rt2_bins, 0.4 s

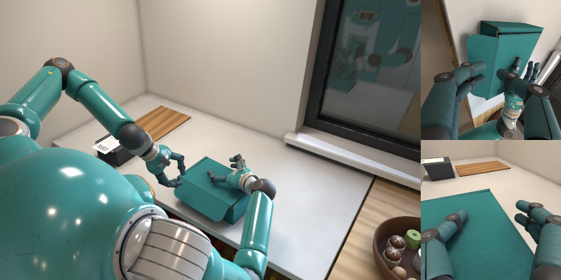R 578 11 89, 42 86 -31, 91 -42 6, 74, tips 0 -45 145, 12 46 146, -12 46 146. L 422 73 130, 51 -24 -83, 85 -1 52, 16, tips 0 17 145, 12 -16 147, -12 -16 147. Base. Camera -226 -480 847, 69 46 -56, 56 -83 1

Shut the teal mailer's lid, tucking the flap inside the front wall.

0 128 128 128 128 128 128 89 128 127 128 128 128 128 128 128 128 119 127 127 112 138 170 182 128 134 128 128 122 128 128 121 128 128 128 128
